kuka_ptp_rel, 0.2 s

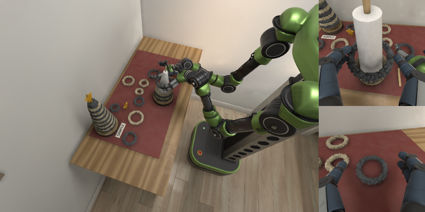R joints -2 7 108 33 -56 70, 698 -179 897, 88 -19 -44, -17 -98 10, 114, tips 0 -66 145, 12 65 146, -12 65 147. L joints -29 13 129 11 -84 104, 581 -3 1016, 80 9 -59, 5 -99 -9, 98, tips 0 58 145, 12 -52 148, -12 -62 146. Torso joints 520. Base. Camera 461 610 1771, 12 -49 -86, -96 -29 3

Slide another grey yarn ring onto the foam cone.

R: GRIP(114.4)
L: PTP_REL {A1 0.05, A2 -2.57, A3 -1.48, A4 0.19, A5 3.96, A6 -0.85}
L: GRIP(83.5)
